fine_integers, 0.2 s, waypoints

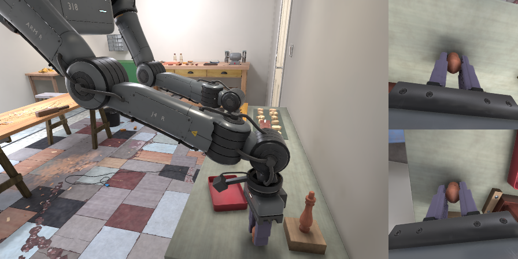R 608 -264 712, 0 0 -100, -34 94 0, 25. L 515 95 712, 0 0 -100, 1 100 0, 25. Base. Camera 570 -662 1123, -23 90 -38, 97 24 -3
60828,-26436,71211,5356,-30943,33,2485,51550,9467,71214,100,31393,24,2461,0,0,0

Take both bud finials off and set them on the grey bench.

60830,-26436,71111,5370,-30935,31,3985,51562,9467,71114,103,31480,15,3962,5,-17,2
